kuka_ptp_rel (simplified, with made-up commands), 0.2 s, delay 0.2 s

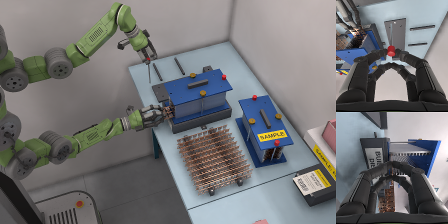R joints -39 0 41 21 44 55 -63, 639 45 66, 100 0 1, -1 0 100, 0, tips 18 -4 145, 18 6 145, -18 6 145, -18 -4 145. L joints 4 8 67 49 142 124 35, 655 212 250, 41 -7 -91, 17 99 0, 12, tips 19 12 146, 18 -16 146, -18 -6 146, -18 4 146. Torso joints 786. Base. Camera 354 -950 1278, 20 62 -76, 94 -33 -3

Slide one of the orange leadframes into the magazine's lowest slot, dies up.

R: PTP_REL {A1 0.02, A2 0.20, A3 -0.18, A4 -0.08, A5 -0.03, A6 -0.01, A7 0.05}
R: SET_thumb({thumb_x 0.0, thumb_y -3.2, thumb_z 3.3})
R: SET_index({index_x 0.0, index_y 3.9, index_z 5.4})
R: SET_middle({middle_x 0.0, middle_y 4.4, middle_z 5.8})
R: SET_ring({ring_x 0.0, ring_y -3.7, ring_z 4.5})
L: PTP_REL {A1 0.02, A2 0.16, A3 -0.14, A4 -0.11, A5 0.08, A6 -0.10, A7 0.04}
L: GRIP(0.0)
